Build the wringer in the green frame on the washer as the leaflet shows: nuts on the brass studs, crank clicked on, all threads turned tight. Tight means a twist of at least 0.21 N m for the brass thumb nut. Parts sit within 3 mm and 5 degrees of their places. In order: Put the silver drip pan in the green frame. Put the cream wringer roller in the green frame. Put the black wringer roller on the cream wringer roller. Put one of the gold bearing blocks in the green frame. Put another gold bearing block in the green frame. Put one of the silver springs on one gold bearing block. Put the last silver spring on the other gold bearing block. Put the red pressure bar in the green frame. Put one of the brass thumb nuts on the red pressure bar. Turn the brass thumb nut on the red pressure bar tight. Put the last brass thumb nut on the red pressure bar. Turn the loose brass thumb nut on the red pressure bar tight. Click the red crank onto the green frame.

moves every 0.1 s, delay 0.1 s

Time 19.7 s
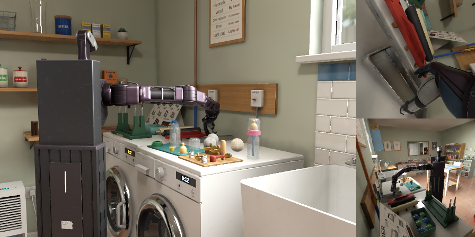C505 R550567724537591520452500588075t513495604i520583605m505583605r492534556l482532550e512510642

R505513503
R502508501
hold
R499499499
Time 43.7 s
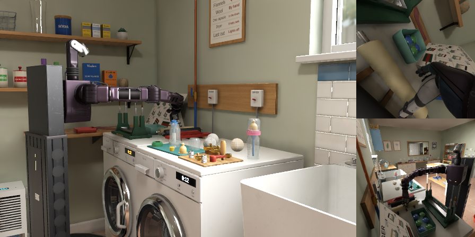C505 R498559778531593518449500586080t513490603i518589604m504589606r489582604l476576591e466509694

R500503501t500510501i500487501m500489500r500491499l501495502
R502511503t500511501m500488500l500493503
R504518505501501499500t500508501i500494501m500489500r500489500l500493503
R506521505t500505500i500497500r500496500
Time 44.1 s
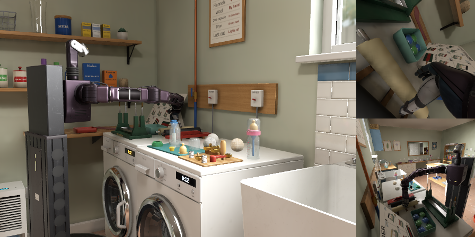C505 R499561778531593519449500586070t513497605i518579606m503581606r490580602l477580589e466511695

R506519504m500500499
R504515503t500508501i500494500m500500499
R502511502t500502500i500501500m500499500
Rt500507500i500499500m500497500
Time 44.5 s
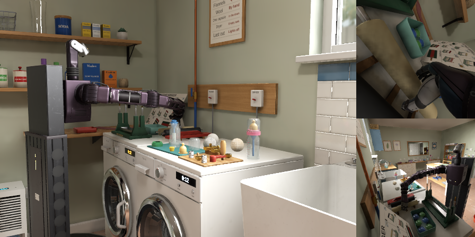C505 R502569780532593519450500586061t513502605i518575606m503578605r490576602l477578591e464516700

Rt500500499m500499501
R499499500t500506500i500495500m500498500
Rt500496500i500501500m500500501
Rm500500499
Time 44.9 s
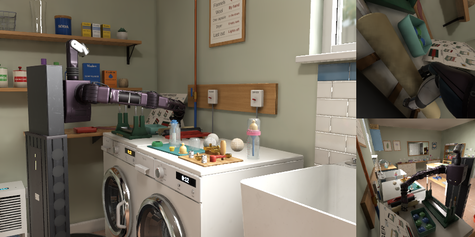C505 R502570780532593519450500586055t513507605i518574606m503576605r490576602l477577591e463517701

Rm500501500
hold
hold
Rt500504500i500497500m500495500r500495500l500495501
Rt500511500i500490500m500488500r500488500l500485501
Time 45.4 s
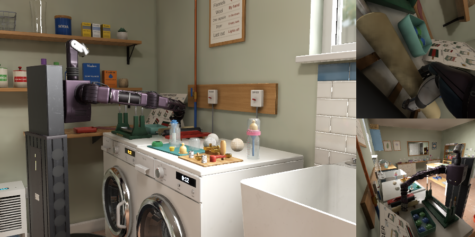C505 R502570780532593519450500586060t513503605i518576606m503576605r490576602l477577591e463517701

Ri500490500m500488500r500488500
Rt500510500i500490500m500488500r500488500l500488500
Rt500510500i500488500m500489500r500489500l500495500
Rt500497500i500494500m500495500r500500499l500495500
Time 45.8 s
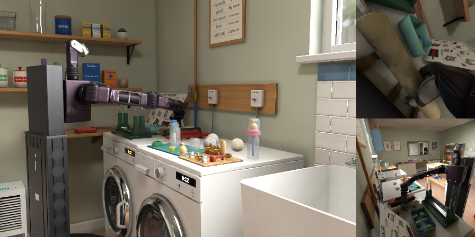C505 R502570780532593519450500586039t513513605i518566606m503564605r490564602l477563592e463517701

Ri500493499m500501499r500501499
Rt501514497i500494498m500496498r500497499l500496500
Rt502531492i499486496m500491497l500498500
Rt504542483i499480492m500487496r500495499l501497500
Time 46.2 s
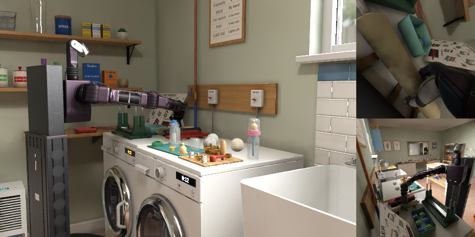C505 R502570780532593519450500586035t513512605i518558605m503562605r489564602l476559592e463517701

Rt504539484i499480492r501494499l501496499
Rt504539484i499478492m501485496
Rm501485495
Rt503537484i500478492
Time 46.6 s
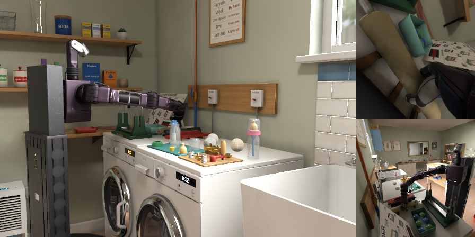C505 R502571780532593519449500586030t514517604i517558605m503561605r490563602l476559592e463518701

hold
hold
R499487499
R498477499e503484497
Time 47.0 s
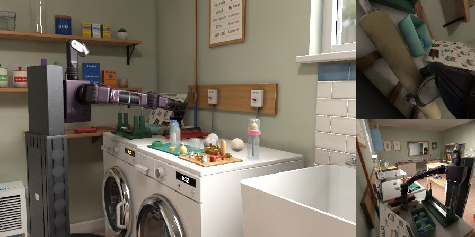C505 R502571780532593519449500586030t514516604i518557605m503561605r490563602l476559591e463518701

R496466500499504500500t500538484r500494499
R491459501497507500500
R482451503493512501500
R471447505489516501500
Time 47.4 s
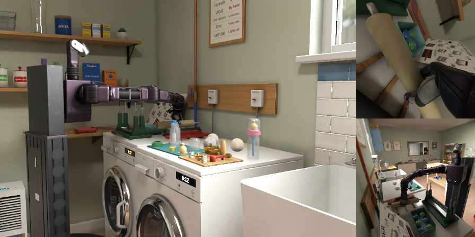C505 R501558780533593514455502589029t517517604i518558605m503560605r489561602l476557591e465509698

R461446506486518502500t497537485r501494499l502498500e490446510
R454448506485519502500e484446516
R450452505487519503500e481452518
R448455504490520503500t496536485e479458515
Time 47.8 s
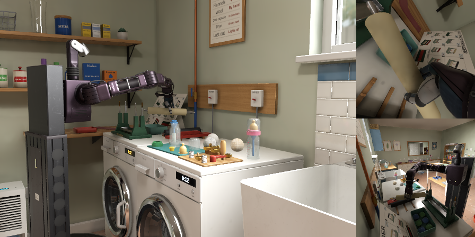C505 R486538782532594488478519596030t516516604i518558605m503560605r490561602l477557591e462489700

R445458503493521503500e478460512
R443461501496521502500e476461508
R441464499500523501500e475460503
R442469497504526498500e472461501
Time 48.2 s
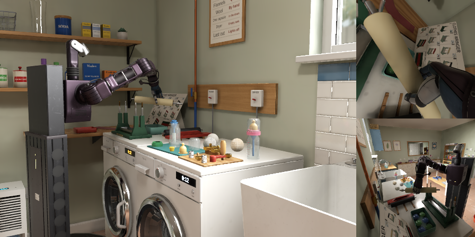C505 R464522782524593473506527596030t515516604i518557605m503560605r490561602l477558591e453472705

R448476496507527495500e470462500
R454483494508527494500t496537485i499479492l502498500e467466502
R461489493508527493500e465470506
R467493492507527492500e463475510
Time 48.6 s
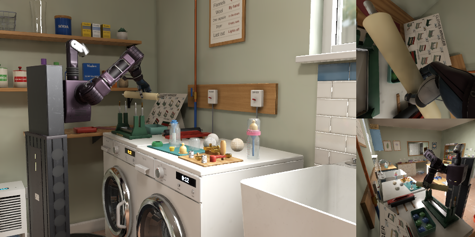C505 R444514780520594473543516589030t514516604i518557605m503560605r490562602l477558592e441457705

R471498492505527491500e463481514
R473501491504527492500e463486517
R476503491503523494500
R480504491502519496500
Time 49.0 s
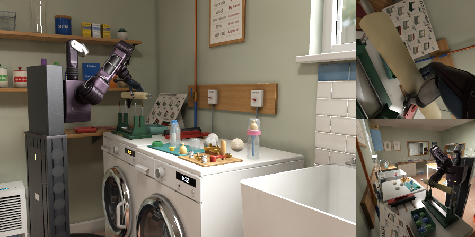C505 R433515776522594472573503568030t513516604i518557605m503560605r490562602l477559592e426448710

R485505491500514497500
R488505493500509499500e494502507
R493502496500504500500
hold
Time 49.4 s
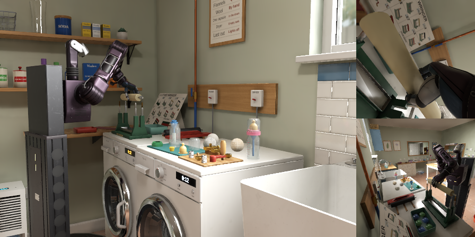C505 R428517773520593469584500554030t513516604i518557605m503560605r490562602l477559592e419447714

hold
hold
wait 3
R498506501501500501500e507505503
R498515501502499501500e510509506
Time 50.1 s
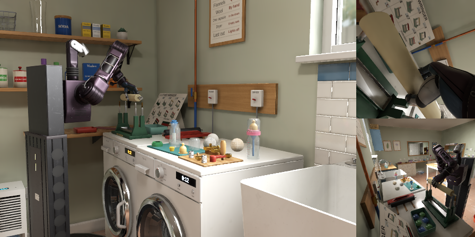C505 R428518773520593468584500554030t513516604i518557605m503560605r490562602l477559592e419448715

R498522501e512512509
R499523500e509513510
R498524499e510515511
R498524499e508515511
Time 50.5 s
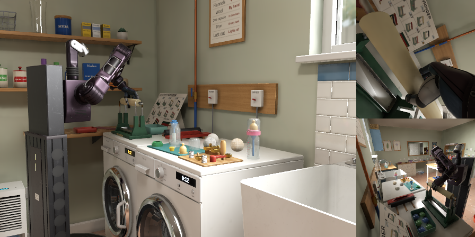C505 R428526774519593470584500554030t513516604i518557605m503560605r490562602l477559592e423452718

R498524500e510517511
R499523500e512519511
R499523499e511519511
R499523499e510519510
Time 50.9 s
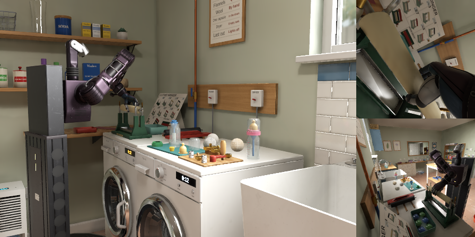C505 R427537774519593470584500554030t513516604i518557605m503560605r490562602l477559592e427459723

R498524500e510522511
R498524500e509522510
R498524500e506520510
R499524500e505519509
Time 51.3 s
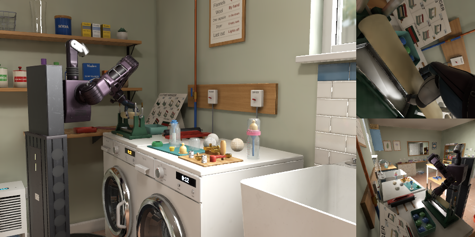C505 R427547773519593470584500554030t513515604i518557605m503560605r490562602l477559592e431468727

R499521500
R499519499
R498515500
R499511500
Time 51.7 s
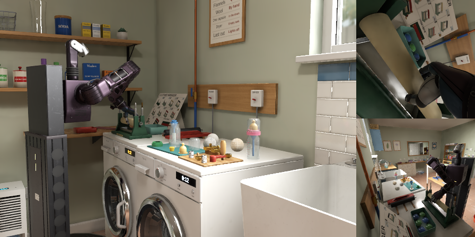C505 R427557773519593470584500554030t513515604i518556605m503560605r490562602l477559592e433475731

R499505500
hold
Rt499537486i499481493r500493498l501497500
hold
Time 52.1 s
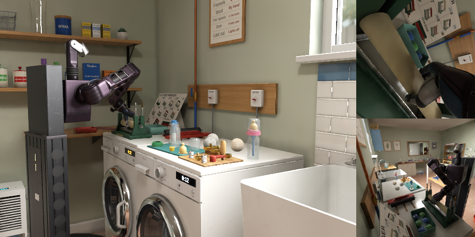C505 R427560774519593470584500554030t513516604i519556605m503560605r489562602l477559592e433477732

hold
R499498500
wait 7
R499499500500500500500t498527492i498486496m501491497r501495499
Rt499508499i499496499m500497499r500499500l500499500
Rt500499500i500501500m500501500r500501500l500501500
Rt500497500i501503500m500503500r500504500l500504500
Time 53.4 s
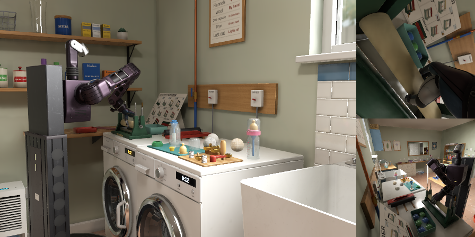C505 R428560774519593469584500554032t513514604i518557605m503560605r489562602l476558592e433477732

R498500499t500496500i501506500m500505500r500506500l500506500
Rt499487500i500518500m500516500r500515500l500518499
Rt499489500m500513500r500510500l501515499
Rt499494500i499511500m500509500l501510499
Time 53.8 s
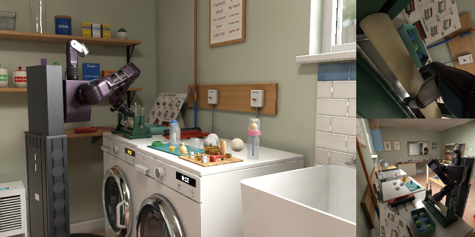C505 R427560774519593470584500554051t513506605i519569606m503570606r489572602l476571592e433477732

hold
Rt500502500
Ri499499500
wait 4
R500500500
R500500499
hold
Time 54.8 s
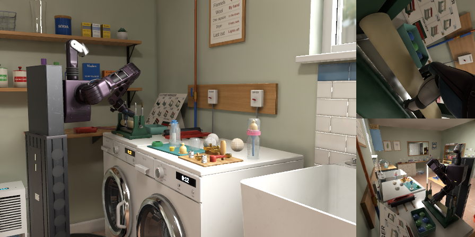C505 R428560774519593470584500554058t513504604i517574606m503575605r489575602l477576591e433477732

hold
R499498501t500499500i500501500m500501500r500501500l500501500
R497491503
R495482506500499500500
R497473508500495501500
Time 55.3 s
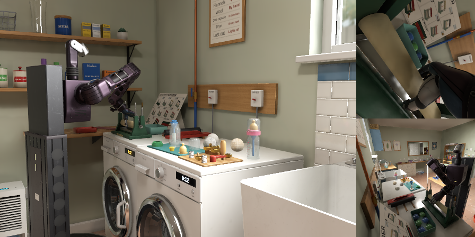C505 R427559774519593470584500554059t513503604i517575606m503576605r489575602l477576591e433477732

R504467509499489502500
R522465507497482504500
R540466505495476506500
R554475501494472507500
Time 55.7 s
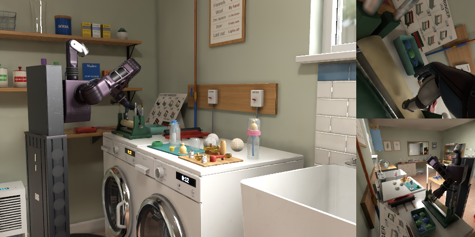C505 R430547777521593471575504566060t513503604i517575606m503576605r489576602l477576591e436470725

R561483499495471506500
R563493496496470504500e536513456
R564500494497469503500e532518459
R561508490499469501500e529524461
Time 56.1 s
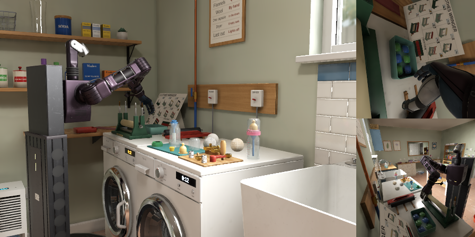C505 R454539777524593473543515589060t513503604i517575606m503576605r489576602l477576591e452472707

R560513487501469499500e527530462
R558518484504469498500e523532463
R557521482506469498500e521539466
R553523480508470498500e517543467
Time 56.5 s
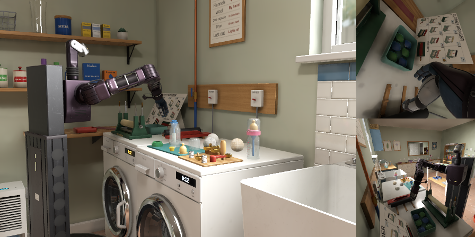C505 R479544773532594486502514599060t513503604i517575606m503576605r489576602l477576591e463483692

R550524478508472498500
R543522479508476498500
R536519482507479499500
R524513487505484499500
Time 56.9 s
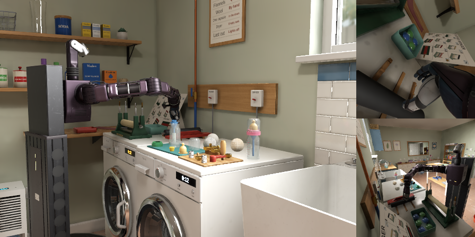C505 R500554765534594509465504593060t513503604i517575606m503576605r489576602l477576591e468501681

R515509491503489499500
R506504496501494499500
hold
hold
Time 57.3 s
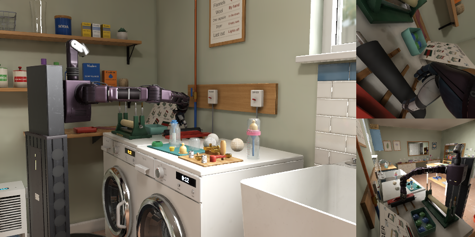C505 R508558762532593520450499586060t513503604i517575606m503576605r489576602l477576591e468509682

hold
hold
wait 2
R499498501
hold
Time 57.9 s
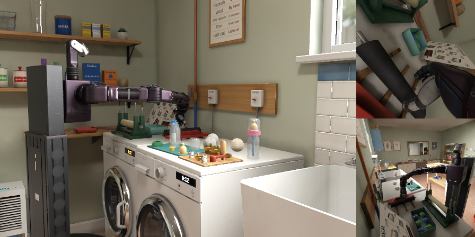C505 R508558762532593520449499586060t513503604i517575606m503576605r489576602l477576591e468509682

hold
hold
R502509502
R505518504
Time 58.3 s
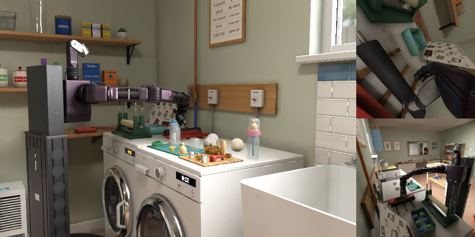C505 R508558762532593520449499586060t513503604i517575606m503576605r489576602l477576591e468509682

R507523505
R506520504
R505517503
R504515503
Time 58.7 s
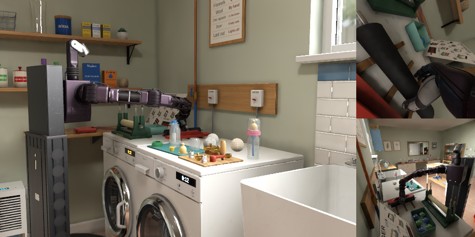C505 R511567764532593520449499586060t513503604i517575606m503576605r489576602l477576591e467514688

R502509502
hold
hold
hold
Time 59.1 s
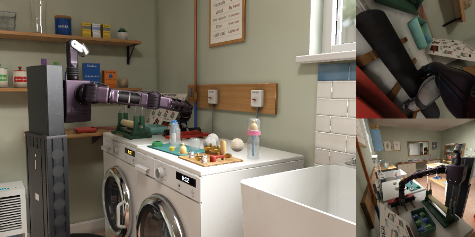C505 R512570765532593520449499586060t513503604i517575606m503576605r489576602l477576591e466517691

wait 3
Rt500512500i500489500m500488500r500488500l500488500
hold
Rt500512500i500489500m500488500r500488500l500489500
Rt500510500i500488500m500488500r500489500l500491500
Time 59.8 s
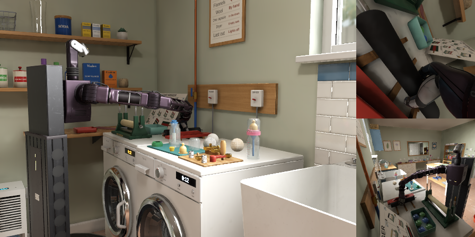C505 R512570765532593520449499586041t513512605i517566606m503566606r489566602l477565592e466517691

Rt500503500i500498500m500500499r500496500l500498500
Rt501518496i500493498m500498498l500499500
Rt503533489i500488496m500495497r501495499
Rt504539485i500483494m500491497r501493498
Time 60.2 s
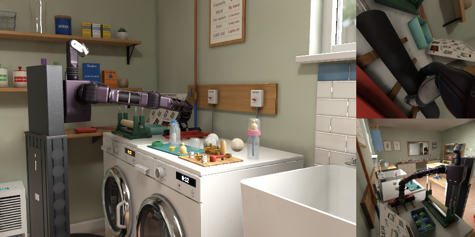C505 R512570764532593519449500586034t513515605i518560605m503563605r489564603l477561592e466517691

Rt504536486m500490497
Rt503538484i499479493m501485496l500497500
Rt503537484
hold
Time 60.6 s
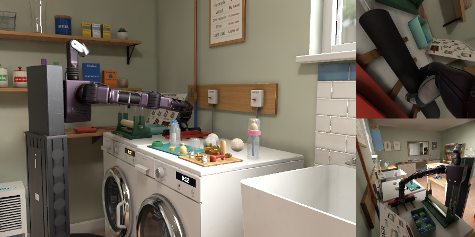C505 R512570765532593520449499586030t514517604i518559605m504562605r490564602l477561592e466517691

Rm500486496l501497500
hold
hold
R498497500
R498496500
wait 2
R497486500t501538483
R497475500499501500500
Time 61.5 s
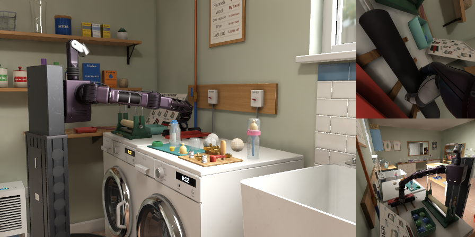C505 R512570765532593520449500586031t514517604i518559605m503562605r490563602l477560592e466517691

R495465501498504500500e503476493
R491460502496508500500e504470491
R481452507493512501500e501461494
R470447512488516502500e497454505
